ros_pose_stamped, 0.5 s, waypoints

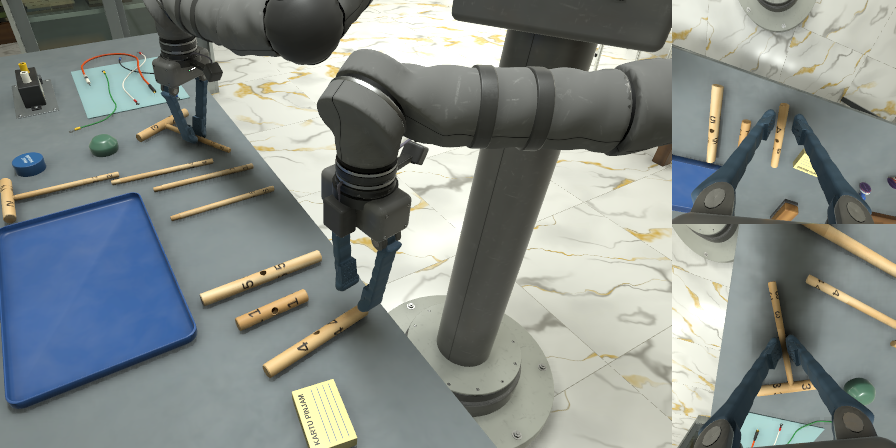R 277 -588 15, 0 -2 -100, 100 -9 0, 8. L 546 -111 59, 0 0 -100, 42 91 0, 27. Camera 952 50 526, -69 -33 -64, -44 90 1
right_pose: {position: {x: 0.2775, y: -0.5882, z: 0.0154}, orientation: {x: 0.739, y: 0.673, z: -0.006, w: 0.006}}
right_gripper: {position: 0.0079}
left_pose: {position: {x: 0.5461, y: -0.1107, z: 0.0592}, orientation: {x: 0.217, y: 0.976, z: 0.002, w: 0.002}}
left_gripper: {position: 0.0273}

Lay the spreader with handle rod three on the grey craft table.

right_pose: {position: {x: 0.2775, y: -0.5882, z: 0.0139}, orientation: {x: 0.739, y: 0.673, z: -0.006, w: 0.007}}
right_gripper: {position: 0.0190}
left_pose: {position: {x: 0.5462, y: -0.1109, z: 0.0592}, orientation: {x: 0.217, y: 0.976, z: 0.001, w: 0.002}}
